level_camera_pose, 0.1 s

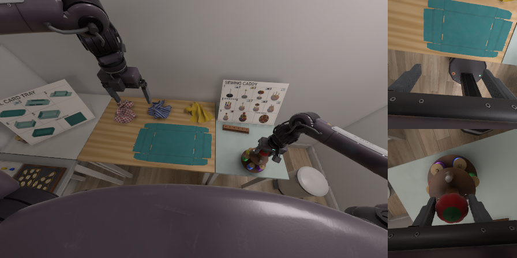R 368 655 251, 1 100 1, -96 1 27, 57. L -229 358 350, 0 100 0, 100 0 -5, 110. Base. Camera 821, 0 85 52, 100 0 0
R592664313501600501404501527057 L443589337500600500600500495110 B500500500

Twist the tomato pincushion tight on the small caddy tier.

R592664313501600502402501482057 L443590337500600500600500495110
